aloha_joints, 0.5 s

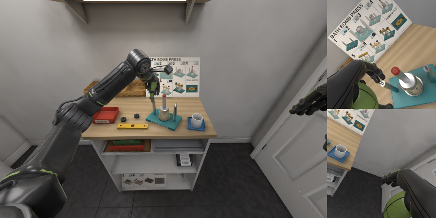R joints 119 61 -73 121 -88 101 -120, 390 -232 303, 0 0 -100, 100 0 0, 96, tips 15 -12 123, 21 106 124, 4 106 125, -13 107 122, -28 104 102. L joints 78 38 -50 90 51 -96 41, 593 232 182, -1 0 -100, -100 -9 1, 53, tips 15 -13 124, 24 -80 125, 6 -81 125, -10 -40 66, -21 -39 59. Torso joints 361. Camera 105 26 494, 76 24 -60, 30 -95 0
[1.362, 0.662, -0.876, 1.569, 0.893, -1.671, 0.717, 0.55, 0.015, -0.013, 0.124, 0.024, -0.080, 0.125, 0.006, -0.081, 0.125, -0.010, -0.040, 0.066, -0.021, -0.039, 0.059, 2.076, 1.058, -1.269, 2.111, -1.538, 1.758, -2.096, 1.00, 0.015, -0.012, 0.123, 0.021, 0.106, 0.124, 0.004, 0.106, 0.125, -0.013, 0.107, 0.122, -0.028, 0.104, 0.102, 0.361]

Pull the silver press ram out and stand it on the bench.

[1.462, 0.509, -0.893, 1.374, 0.893, -1.645, 0.612, 0.55, 0.015, -0.012, 0.124, 0.024, -0.080, 0.125, 0.006, -0.081, 0.125, -0.010, -0.040, 0.066, -0.021, -0.039, 0.060, 2.077, 1.059, -1.268, 2.111, -1.537, 1.758, -2.095, 1.00, 0.015, -0.012, 0.123, 0.021, 0.106, 0.124, 0.004, 0.106, 0.125, -0.013, 0.107, 0.122, -0.028, 0.104, 0.102, 0.360]
